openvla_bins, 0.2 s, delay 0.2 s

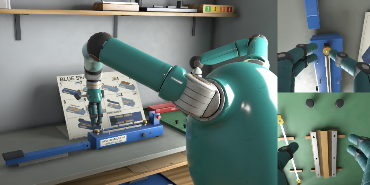R 285 78 1708, -2 97 25, -54 -22 81, 93, tips 0 -57 146, 12 53 147, -12 52 147. L -188 122 1389, -2 97 24, -42 -23 88, 20, tips 0 18 144, 12 -19 145, -12 -19 145. Base. Camera 578, 2 -97 -24

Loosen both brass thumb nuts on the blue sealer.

97 123 105 128 128 128 134 128 132 128 128 122 128 128 123 128 128 129 129 128 127 128 52 128 128 128 128 128 128 128 128 128 128 128 128
